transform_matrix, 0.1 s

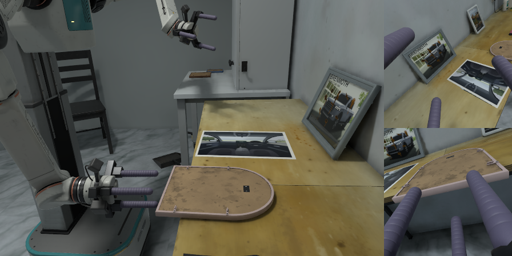R 481 -491 9, 100 6 -2, 6 -87 49, 71. L 600 57 338, 67 -72 -14, -74 -68 -5, 116. Camera 650 -1023 376, -11 93 -36, 99 10 -5
right matrix: -0.012 0.058 0.998 0.481 0.492 -0.869 0.057 -0.491 0.871 0.491 -0.018 0.009; gripper: 0.071
left matrix: 0.060 -0.736 0.675 0.600 -0.141 -0.675 -0.724 0.057 0.988 -0.051 -0.144 0.338; gripper: 0.116

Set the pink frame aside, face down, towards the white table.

right matrix: -0.024 0.036 0.999 0.482 0.495 -0.868 0.043 -0.492 0.869 0.495 0.003 0.003
left matrix: 0.058 -0.736 0.675 0.599 -0.139 -0.675 -0.724 0.057 0.989 -0.052 -0.142 0.339
